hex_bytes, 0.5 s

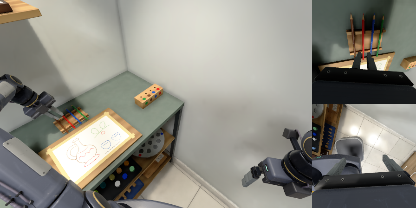R 320 462 127, 0 100 0, 98 0 -20, 110. L -473 541 462, 30 94 18, 66 -34 67, 16. Base. Camera 627, 0 71 71, 100 0 0

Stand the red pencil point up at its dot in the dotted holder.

8007FF8008008008000008AF7AE8A07A484B72ADAB800800800
